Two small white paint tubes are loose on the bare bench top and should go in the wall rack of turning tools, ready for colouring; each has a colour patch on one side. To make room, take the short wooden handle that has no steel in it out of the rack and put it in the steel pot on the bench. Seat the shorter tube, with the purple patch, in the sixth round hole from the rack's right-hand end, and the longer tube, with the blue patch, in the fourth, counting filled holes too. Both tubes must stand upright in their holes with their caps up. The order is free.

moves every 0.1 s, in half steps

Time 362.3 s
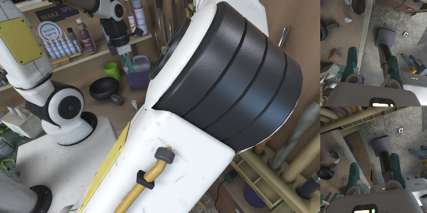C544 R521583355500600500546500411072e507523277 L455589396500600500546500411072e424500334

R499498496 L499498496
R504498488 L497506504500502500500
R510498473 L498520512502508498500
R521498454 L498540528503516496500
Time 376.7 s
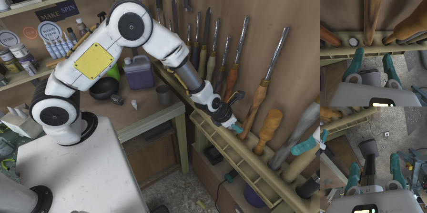C544 R558583284500600500546500411072e504520226 L553638354560579512519500402044e478532347

L527454453505512464500e486502544
L525456455505512466500e492506531
L522462459502512470500
L519470466501508476500
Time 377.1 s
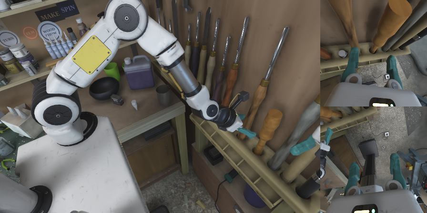C544 R557583284500600500546500411072e504520226 L558630345577564509511500401064e475532354

L513478478501506482500
L508484483500504486500
hold
hold
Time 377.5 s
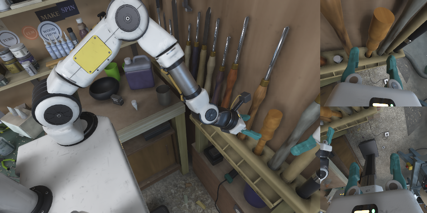C544 R558583284500600500546500411072e504520226 L560627342582557507509500400064e476533355

L496498501
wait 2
L510498501
L526498504
L540498506
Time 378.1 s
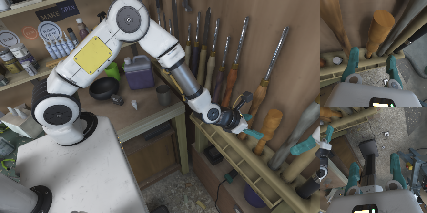C544 R557583284500600500546500411072e504520226 L563627342582557507509500400064e476534355

L548498505
L550498505502502500500
L546498504
L538498503
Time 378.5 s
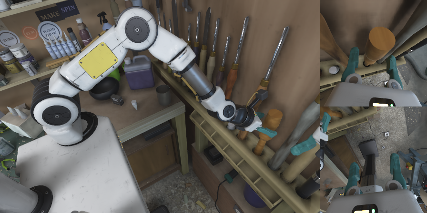C544 R558583284500600500546500411072e504520226 L573628343582558507508500400064e480539352

L526496504
L512496504
L502496500
hold
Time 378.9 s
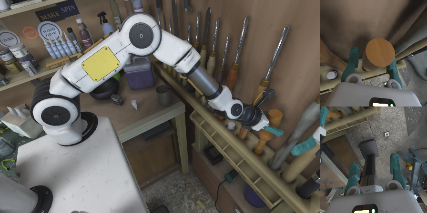C544 R558583284500600500546500411072e504520226 L577628344582558507508500400064e481541350

L496498501500500500471
hold
hold
hold
hold
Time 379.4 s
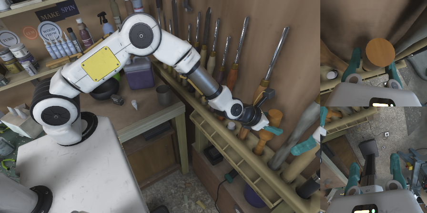C544 R558583284500600500546500411072e504520226 L577628344581558507508500400044e481541350

hold
hold
hold
L498482500500500500490
L498462500
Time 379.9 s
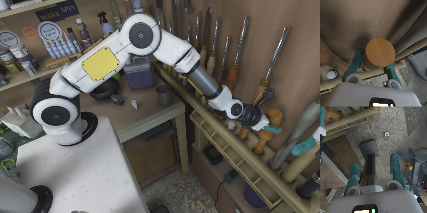C544 R558583284500600500546500411072e504520226 L577627344581558507508500400042e481540350

L498442502
L496434501500498498500
L496440501
L498458500
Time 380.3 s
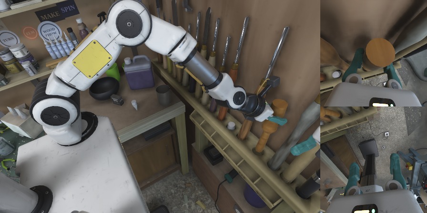C544 R557583283500600500546500411072e504520226 L577615344582557507509500400042e477532347

L498478500
hold
hold
hold
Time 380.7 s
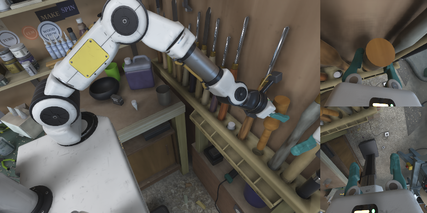C544 R558583284500600500546500411072e504520226 L577613343582557508509501400042e477530346

L496496501
hold
hold
hold
L480494501
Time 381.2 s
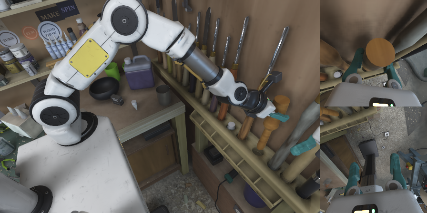C544 R558583284500600500546500411072e504520226 L577612344582557508509501400042e477530346

L459490502
L430484506498500500500
L409480515
L398480534500498500500
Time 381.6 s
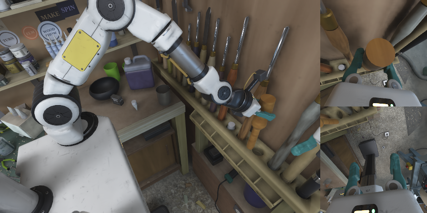C544 R558583283500600500546500411072e504520226 L565610345582557507509500400042e469523351

L400484553500494500500
L405490570500492500500e438470542
L412492581500492500500e437478544
L419494588500492500500
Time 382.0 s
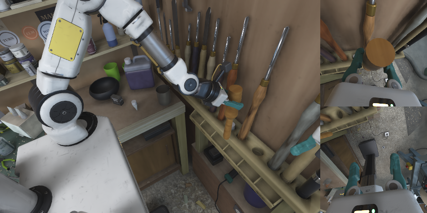C544 R557583284500600500546500411072e504520226 L546608358581557511514500401042e456515358

L420496594500490500500
L426496597500490500500
L428496599500490500500
L429496601500490500500
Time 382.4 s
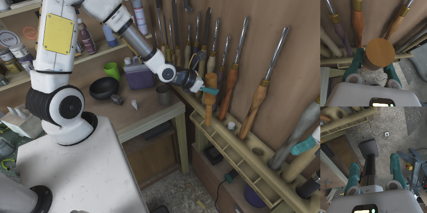C544 R557583284500600500546500411072e504520226 L531607377580557517520500402042e444513365

L429498601500490500500
L431498599500490500500
L431498599500488500500
L432496597500488498500
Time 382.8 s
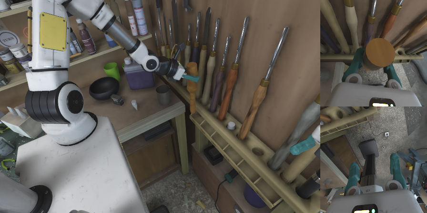C544 R557583284500600500546500411072e504520226 L517607398579558522528500404042e431514371

L432496597500490498500e429524534
L432496597500490500500e422530536
L430496599500490500500e419538533
L430496597500490500500e412550534
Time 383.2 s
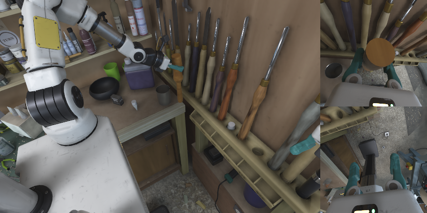C544 R557583284500600500546500411072e504520226 L503607419577558528534499406042e415520378

L432498593500490500500e396574534
L434498594502488498500e370618536
L434496596502488498500e373648527
L435492590502490498500
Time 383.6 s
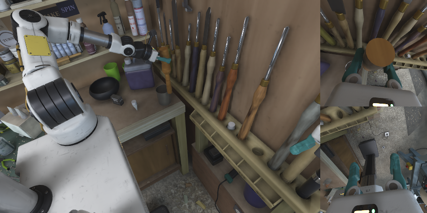C544 R557583284500600500546500411072e504520226 L490607439574558535542500409042e391542385

L446494567500494498500
L465496546502494498500
L480498529
L492496513
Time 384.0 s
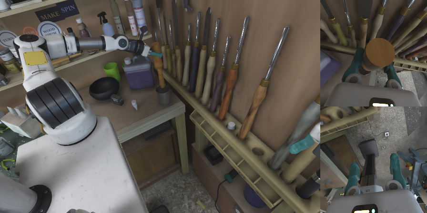C544 R557583284500600500546500411072e505520226 L482607451573557537545500411042e384555385

L496498501
hold
hold
L499496496
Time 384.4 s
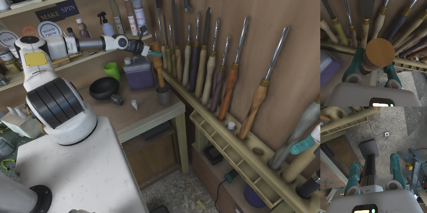C544 R557583284500600500546500411072e504520226 L481607451573557537545500411042e384556385

hold
hold
L503496494
hold
L501496494
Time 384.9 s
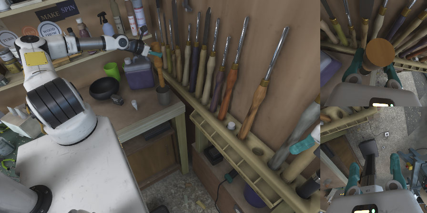C544 R557583284500600500546500411072e504520226 L482607451573557537545500411042e384556385

hold
hold
L498514498
L498532498
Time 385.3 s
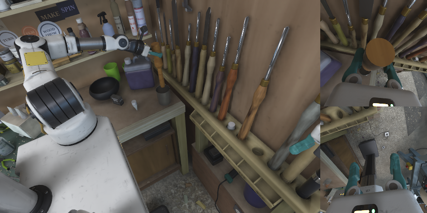C544 R557583284500600500546500411072e504520226 L482608451573557537545500411042e384556385

L499556496
L497576495500500502500e509534511
L496584497e510540512
L496580497e512544512
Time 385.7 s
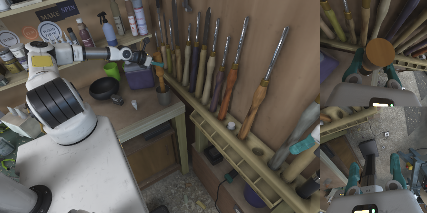C544 R557583284500600500546500411072e504520226 L482622451573557537545500411042e386563388

L497564495e509534507
L497546495e511524508
L497532495e506518503
L499522496e502516500
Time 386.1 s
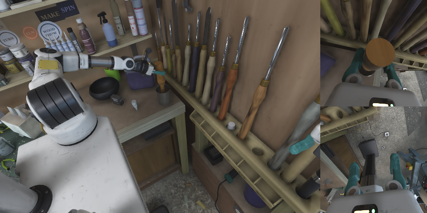C544 R557583284500600500546500411072e504520226 L482634451573558537545500411042e387570389

L498510498e502508500
L498502498e504502503
Le500498500
hold
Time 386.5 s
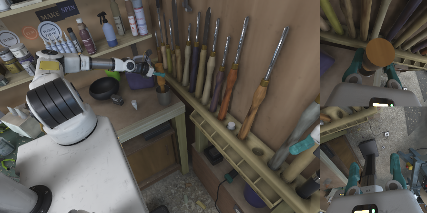C544 R557583284500600500546500411072e504520226 L482636451573558537545500411042e388571389

hold
hold
hold
L498498498500500500526
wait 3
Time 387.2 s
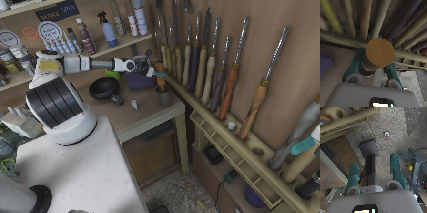C544 R557583284500600500546500411072e505520226 L482636451573558537545500411043e388571389

hold
hold
hold
hold
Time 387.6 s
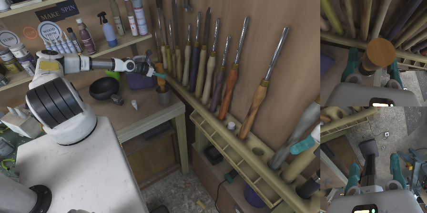C544 R557583284500600500546500411072e505520226 L481636451573558537545500411068e388571389

hold
hold
L498498498
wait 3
L483498490
L466498481
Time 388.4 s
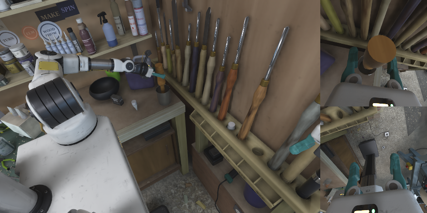C544 R557583284500600500546500411072e505520226 L479636450573558537546500411068e387571388

L440498469
L421504461e431520444
L407518459497500504500e431536434
L402532464495500505500e439550429
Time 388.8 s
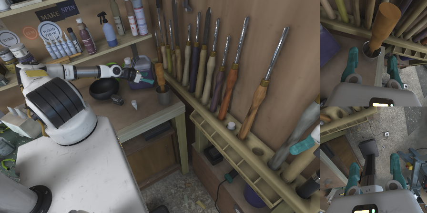C544 R557583284500600500546500411072e504520226 L463638443572559537546500411068e374574378

L405550472495500507500e453552433
L410564481495500509485e469548445
L411570485494500513500e480536457
L415570486492500513500e487516474
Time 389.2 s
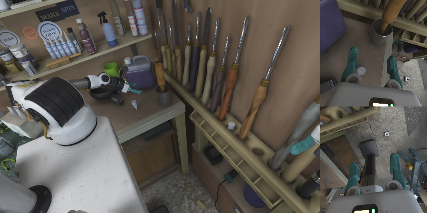C544 R557583284500600500546500411072e505520226 L444651439567566535546500411060e366583366

L425562487492500511500e492500487
L437548491495500509500e496494497
L450534493e497496495
L469522494499500504500e498498498
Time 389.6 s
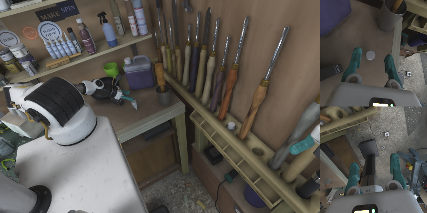C544 R557583284500600500546500411072e505520226 L432661438564570533546500411053e365584364

L484512496499500504500
hold
hold
hold
hold
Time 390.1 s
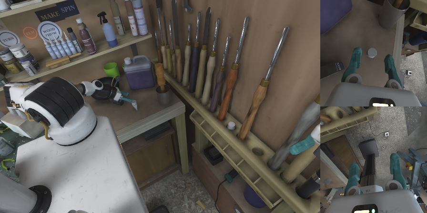C544 R557583284500600500546500411072e505520226 L431662438563571532546500411053e365583364

L502508500
L506518501
L512528504
L514534504
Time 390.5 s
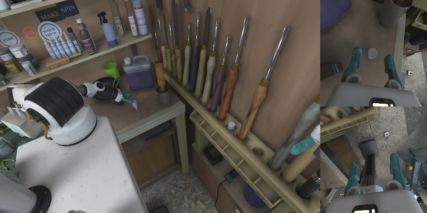C544 R557583284500600500546500411072e505520226 L432666438563571532546500411053e367586365

L514536504
L514534504
L510528503
L508520501
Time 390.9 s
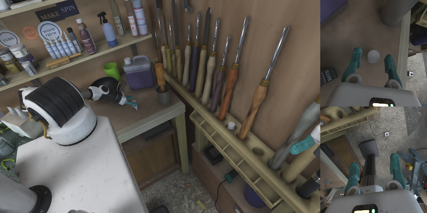C544 R557583284500600500546500411072e505520226 L435673440563571532546500411053e370592367

L504510499
L500502498
hold
L498498498500500500467
hold
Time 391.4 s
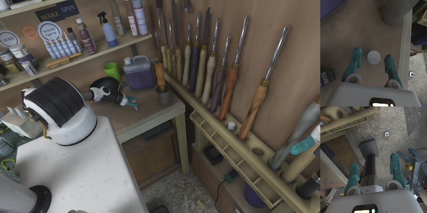C544 R557583284500600500546500411072e505520226 L435675440563571532546500411053e371593367

hold
hold
hold
hold
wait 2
